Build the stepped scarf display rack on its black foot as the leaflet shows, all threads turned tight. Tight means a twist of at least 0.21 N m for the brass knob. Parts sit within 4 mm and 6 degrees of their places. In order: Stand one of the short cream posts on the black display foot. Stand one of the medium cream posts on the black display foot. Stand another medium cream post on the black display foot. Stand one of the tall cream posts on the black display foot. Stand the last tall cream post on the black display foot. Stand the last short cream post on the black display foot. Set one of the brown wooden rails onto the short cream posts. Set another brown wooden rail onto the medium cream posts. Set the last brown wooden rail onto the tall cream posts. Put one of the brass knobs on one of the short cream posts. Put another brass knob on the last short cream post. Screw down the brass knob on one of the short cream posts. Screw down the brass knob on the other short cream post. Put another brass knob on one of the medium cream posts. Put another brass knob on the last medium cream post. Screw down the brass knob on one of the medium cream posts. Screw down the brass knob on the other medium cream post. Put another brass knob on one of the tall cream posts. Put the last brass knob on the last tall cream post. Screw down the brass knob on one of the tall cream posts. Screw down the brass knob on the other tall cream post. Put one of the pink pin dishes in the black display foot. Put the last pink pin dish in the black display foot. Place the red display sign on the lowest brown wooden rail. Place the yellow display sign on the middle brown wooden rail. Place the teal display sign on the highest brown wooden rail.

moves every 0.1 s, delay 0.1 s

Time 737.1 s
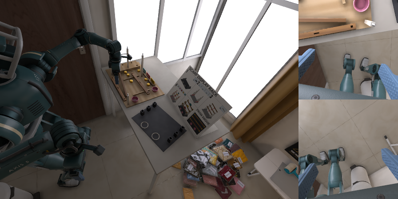C548 R450649302501600501509501400110e388596258 L460660441501600500508500400110e402618487

hold
R500497500 L500497500
R500491500e500491500 L500491500e500491500
R500482500e500482500 L500483500e500482500
R500476500e500477500 L500476500e500477500
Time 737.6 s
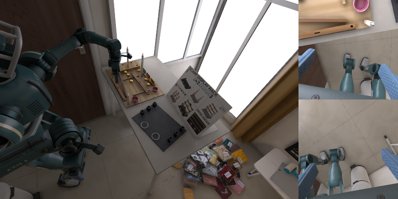C548 R450646302501600501509501400110e388595258 L461657441501600500508499400110e402616487

R500474500e500477501 L500474500e500477499
R500476500e500478501 L500476500e500478499
R500479500e500479500 L500479500e500480500
R500481500e500480500 L500481500e500480500
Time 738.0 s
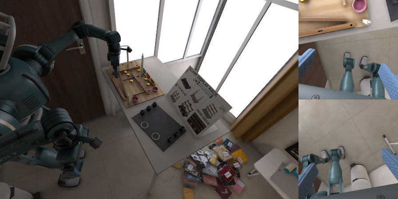C548 R450635302501600501509500400110e388585258 L460646441501600500508499400110e402606486

R500486500e501482499 L500486500e500482501
R500493500e501488499 L500493500e500489501
hold
hold
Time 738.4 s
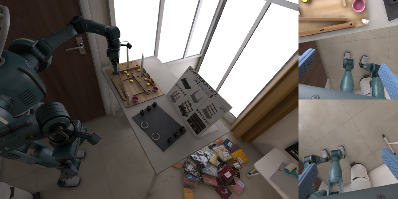C548 R450630302501600501509500400110e388577258 L460641441500600500508500400110e402599487

hold
hold
hold
R500499499500501500500
R500499497501502499500
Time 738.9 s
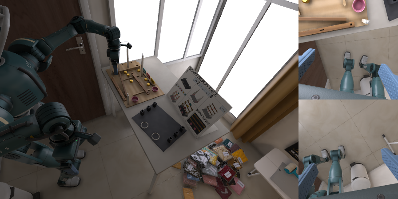C548 R450630302501600501509501400110e388577258 L460641441501600500508500400110e402599487

R500498493502505499500
R501497489503508498500
R501496485504511498500
R500496482505513498500e486509490
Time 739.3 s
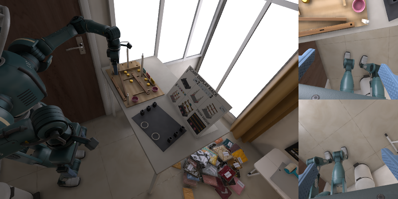C548 R450630299503600503502503400110e386579256 L461641441501600500508499400110e402599487

R500496480506516497500e484512488
R500497479508518497500e483516486
R499499477509519498500e482519486
R499502477511520498500e482524485
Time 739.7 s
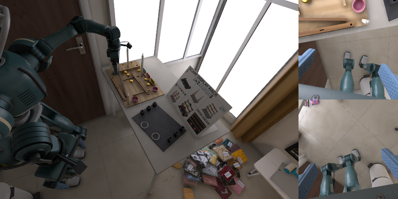C548 R450628291508599512479513403110e379585250 L461641441501600499508499400110e402599487

R500504478512521499500e484529485
R501507480514522500500e485533486
R502510484516522501500e489537488
R504512490517521502500e492540490
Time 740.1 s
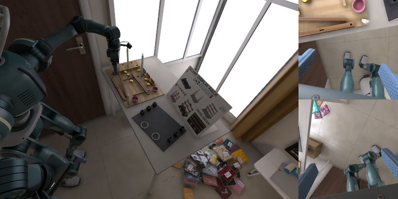C548 R450629281516595527450531419110e372597244 L460641441501600499508499400110e402599487

R507514496518519503500e498542493
R510515503519518504500
R513516511519516506500e512544500
R517516520520513508500e518539504
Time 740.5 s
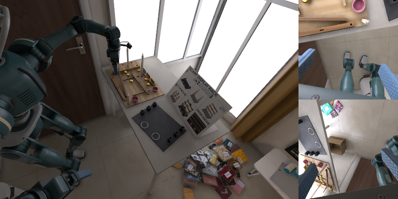C548 R453635278523586546428547449110e372616241 L460641441501600499508499400110e402599487

R520512528519510508500e525537508
R522509536516506508500e533537513
R523508538511499505500e536528516 L500499500
R523508537505491500500e539521519
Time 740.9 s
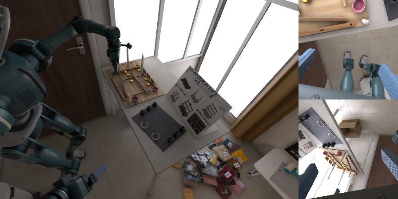C548 R461641289521573565416548474110e382633244 L461641441501600500508500400110e402599487

R522508534498483493500e540514521
R522507532493477488500e540507523
R521505531490474485500e540499524
R520501532488473485500e540493526
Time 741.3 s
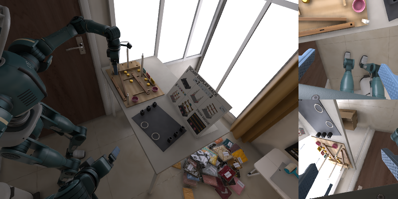C548 R471644304511572568427553456110e400640254 L460641441501600500508500400110e402599487

R519497532486473486500e538487527
R517495531485473487500e535482528
R514494529485475489500e531478527
R512494528484478491500e528478528
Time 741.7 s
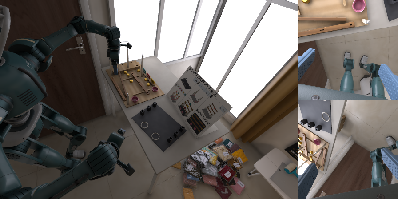C548 R479644318501583555464552422110e416634266 L460641441501600500508500400110e402599487

R511495525484482494500e524475527
R509496521484486496500e520474525
R507497516484490497500e516477523
R506497513485492498500e513480521
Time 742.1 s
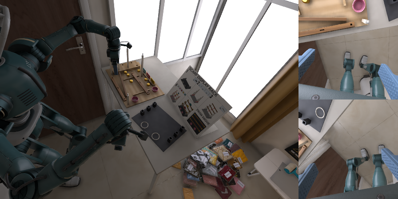C548 R483642329497594534494534406110e427624278 L460641441501600500508500400110e402599487

R506495510486494498500e509480519
R505495507487495498500e507482517
R504495505489496498500e505485514
R504494503491497498500e504487512
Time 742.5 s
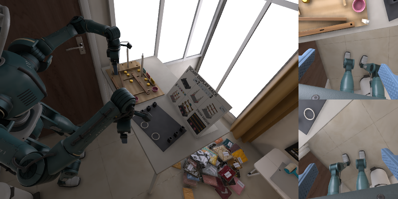C548 R486640334497599512504513401110e432615286 L460642441500600500509500400110e402599487

R503494501493498498500e502488508
R502497501495499499500e501491505
R501498501497499499500
hold
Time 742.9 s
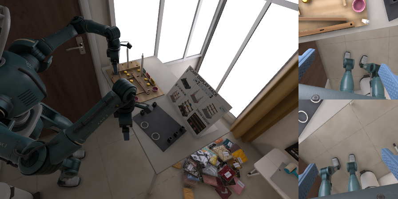C548 R487638335500600501508501400110e433610290 L460641441501600500508500400110e402599487

R500500500
hold
hold
L505511496500499500460
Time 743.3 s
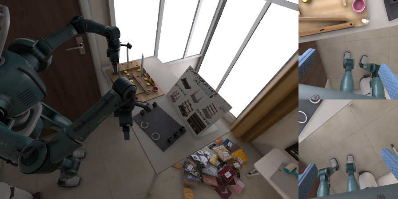C548 R487638335500600500509500400110e433609291 L460641441500600500508500400110e402599487

L510523492500498500460
L515534489500497500460
L518539487500497500460
L519541487500497500460
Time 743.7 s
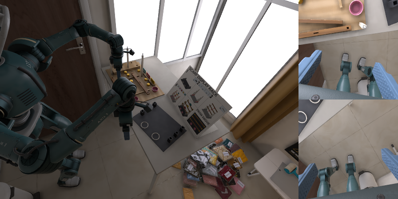C548 R487638335500600500509500400110e433609291 L465652437500600499512499401084e406602484

L519542487500496500460
L519542487500496499460
L518541487500497499500
L514535489500497499500
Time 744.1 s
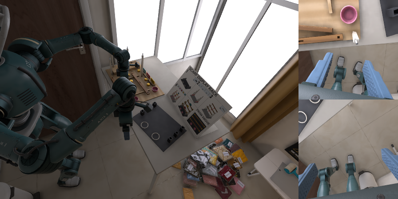C548 R487638335500600500509500400110e433609291 L474671431500600499517499402048e413610478

L510526493
L505514497
hold
hold
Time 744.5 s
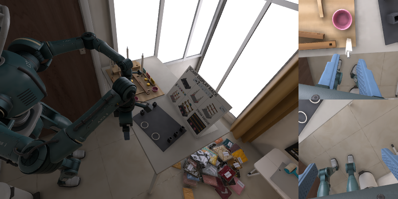C548 R487638335500600500509500400110e433609291 L477680429500600500519499402031e417616473

hold
hold
L500512499
L500525499e502507496
L500532499501500501500e504510495
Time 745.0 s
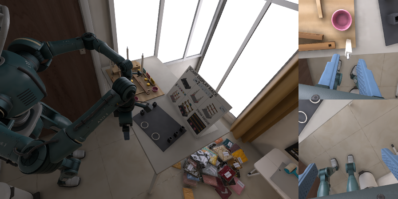C548 R487638335500600500509500400110e433609291 L477683429501600499519499402031e417617473

L501529500
L500527500500500500500
L499523500
L499513500
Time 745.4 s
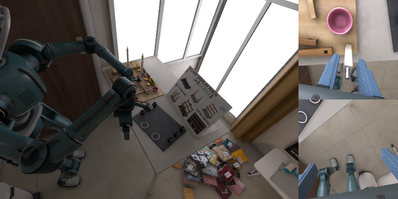C548 R487638335500600500509500400110e433610291 L478696428500600500520500402031e418622470

hold
L500500500
L500500500500500500469
hold
hold
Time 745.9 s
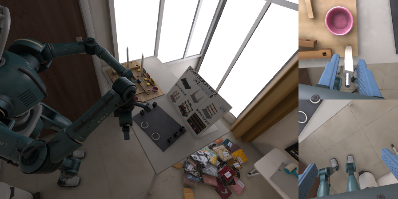C548 R487638335500600500509500400110e433610291 L477698428500600500520500402029e418624470

hold
hold
hold
hold
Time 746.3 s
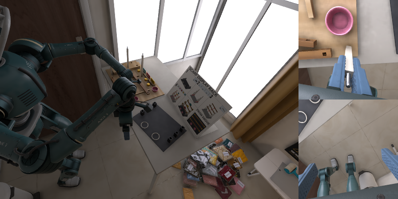C548 R487638335500600500509500400110e433610291 L477698428500600500519500402011e418624470

hold
R491500489e493494484 L498489494
R480500477e484491467 L495480486
R471499466e477488458 L490478473500501500500
R468500462499500501500e469483456 L485484463500501500500
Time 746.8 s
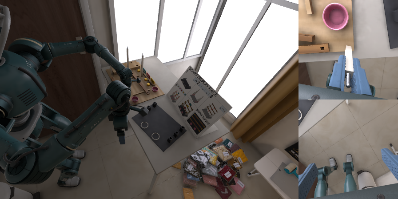C548 R482638329501600500509500400110e430608284 L476693424500600500519500402011e418621470

R466500461e467488458 L483487457500501500500
R466500463500500501500e468499462 L482490456500501500500
R473500470e475503472 L482490455499502500500
R482500479 L482490455
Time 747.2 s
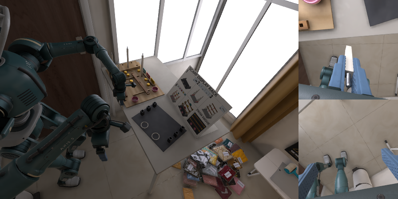C548 R468638313500600500509500400110e416604266 L468687406500600500518500402011e421618464

R491500490 L482491455500501500500
L482491454500501500500
L483491455
L484491458499501500500
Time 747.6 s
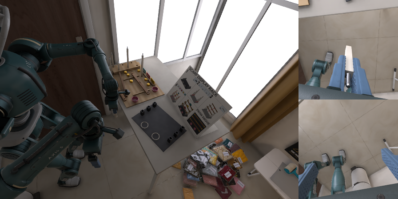C548 R464638309500600499509499400110e412605261 L461683386500600500516500401011e425616453

L487493467
L491495478500501500500
L496497489
L499499497
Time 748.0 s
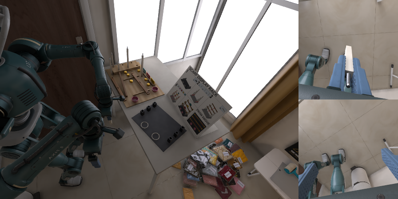C548 R464638309500600499509499400110e412605261 L456681373500600500514500401011e428615443

hold
hold
hold
B503497505
B508492512
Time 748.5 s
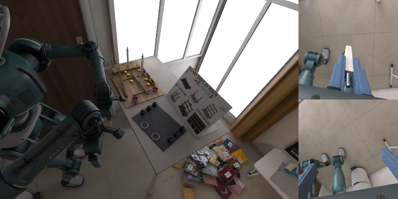C548 R464638309500600499509499400110e412605261 L456681373500600500514499401011e428615442

B514487522
B520482530
B525478538
B529474544
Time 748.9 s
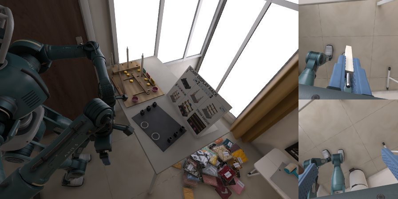C548 R474638312500600499515499401110e424605260 L461680375500600500520499402011e429615443

B533471550
B536468554
B538467557
B539466559
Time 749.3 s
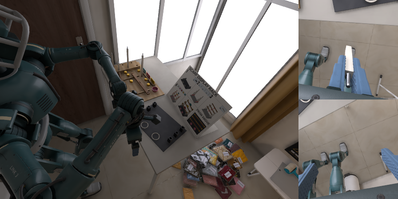C548 R497638321500600499529499404110e455605263 L475681382500600500534499406011e434615444

B539466560
L500500500 B538466559
B537468556
B535470552
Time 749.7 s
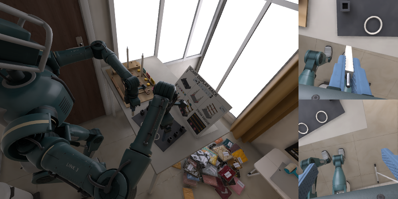C548 R522638336500600499546499411110e492605272 L490681393500600500551499414011e438615446

B531473547
B526476541
B522480534
B517485526
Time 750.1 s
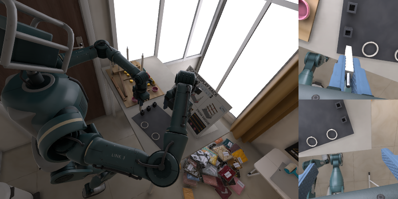C548 R541638352500600499558499419110e520605284 L501681403500600500563499422011e442615449

B511490517
B505495509
hold
hold
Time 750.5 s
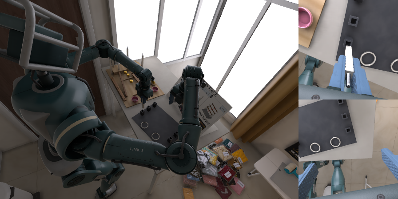C548 R548638359500600499563499422110e531605290 L505681408500600500567500426011e443615450

hold
hold
L499509499
L499518498
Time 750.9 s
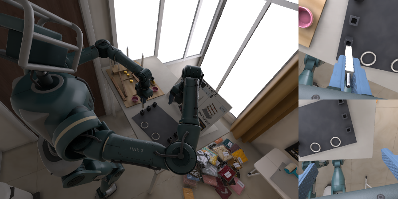C548 R547638359500600499563499422110e530605290 L504681408500600500567500426011e443615450

L499520499
L500515501
L501510501
L501506501500501500500
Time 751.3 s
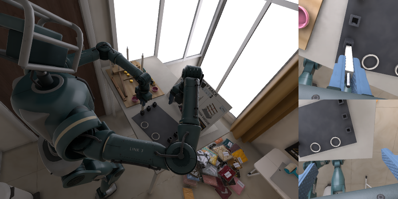C548 R547638359500600499563499422110e530605290 L504688408500600500567500426011e443619450

L501505500
L500507500
L500513500
L500519500
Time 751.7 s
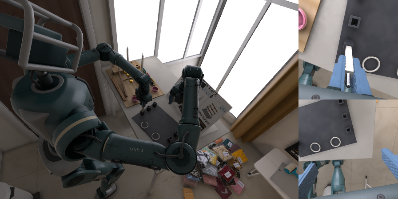C548 R547638359500600499563499422110e530605290 L504691408500600500566500425011e443620449

L500521500
L500518500
L500510500
hold
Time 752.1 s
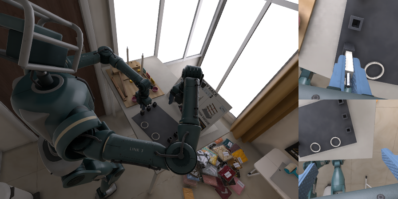C548 R547638359500600499563499422110e530605290 L505699408500600500566500425011e444625448

L500503500
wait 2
L500502500
L500501500500500500519
hold
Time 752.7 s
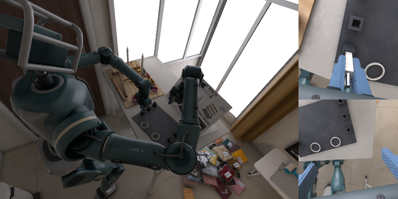C548 R547638359500600499563499422110e530605290 L505699408500600500566500425011e444625448

L500500500
hold
L500497501
L500484501
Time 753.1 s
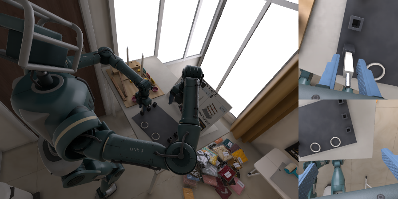C548 R547638359500600499563499422110e530605290 L504699408500600500566500425030e444625448

L500471500
L500464500
L500465499
L499475501500499500500
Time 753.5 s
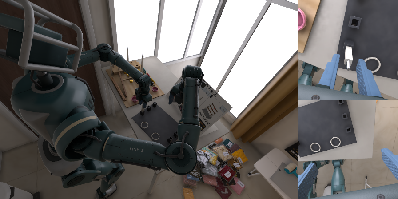C548 R547638359500600499563499422110e530605290 L504689408500600500566500425030e443619449

L497485505
L487489520500495500500
L476487536500491500500
L470488545499489500500
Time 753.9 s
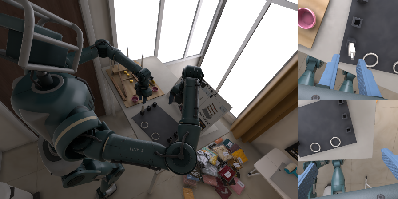C548 R547638359500600499563499422110e530605290 L502680412501600500569500427030e440615453

L469491546499489501500
L470493546500489501500
L469493546500489501500e459492522
L468493546500489501500
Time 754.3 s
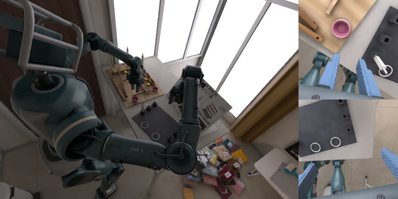C548 R547638359500600499563499422110e530605290 L489676431501600500580499440030e422612466

L469492546500489500500
L469493546500489500500
L469493546500489501500
L469492546500489501500
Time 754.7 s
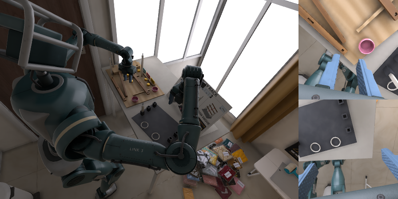C548 R547638359500600499563499422110e530605290 L475673451501600499589499454030e403610473

L470492546501489500500
L469493547501489500500
L469493546500489501500e469499501
L469493546500488501500e471497499
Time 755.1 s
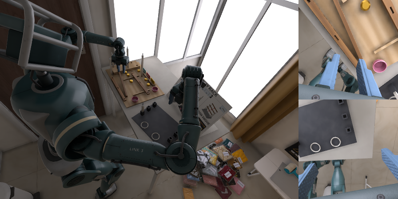C548 R547638359500600499563499422110e530605290 L461669471501600500595499469030e386611476

L470493546500488500500
L470493546500489500500
L469492547501489500500
L469493547501489501500
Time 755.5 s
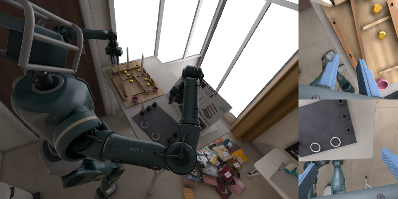C548 R547638359500600499563499422110e530605290 L448666491501600499599499486030e374611475

L470494545500489501500
L475500537500491500500
L482505527501494500500
L490504514
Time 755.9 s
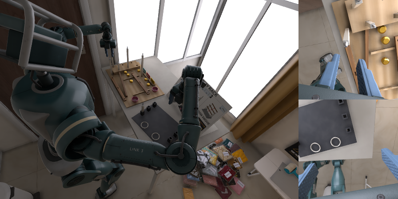C548 R547638359500600499563499422110e530605290 L435664510501600499600499502030e369612474

hold
L500500500500499500500
L501500500
hold
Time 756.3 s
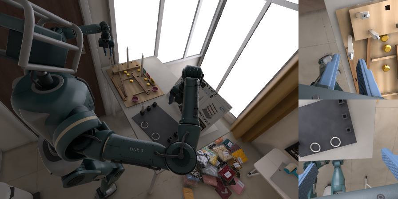C548 R547638359500600499563499422110e530605290 L433665514501600500600499505030e369613474

hold
hold
L503512499501501500500
L505524498501502500500
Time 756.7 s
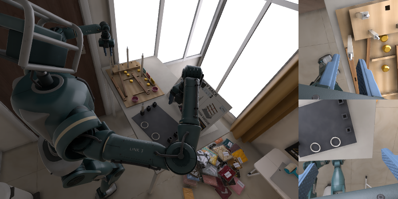C548 R547638359500600499563499422110e530605290 L433666514501600500600499505030e369613474

L503531498e503505501
L501530499
L500527500
L499523500
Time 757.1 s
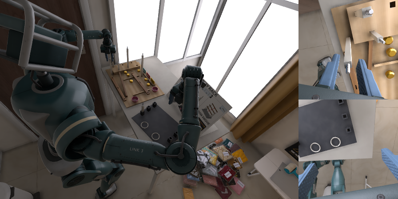C548 R547638359500600499563499422110e530605290 L434679513500600500600500503030e370615474

L500513500
L500504500
hold
L500499500500500500470
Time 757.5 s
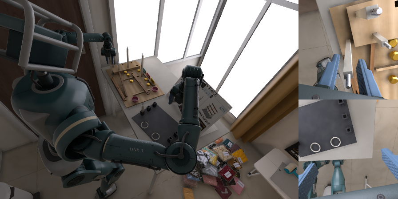C548 R547638359500600499563499422110e530605290 L434683513500600500600500503030e370617475

hold
hold
L500500500
hold
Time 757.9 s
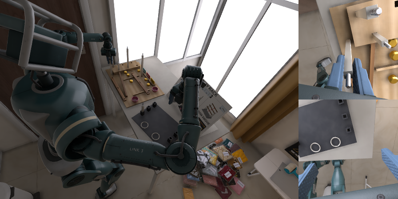C548 R547638359500600499563499422110e530605290 L434683513500600500600500503013e370617475

hold
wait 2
L502485499
L505470495500499500500
L513465485500497500500
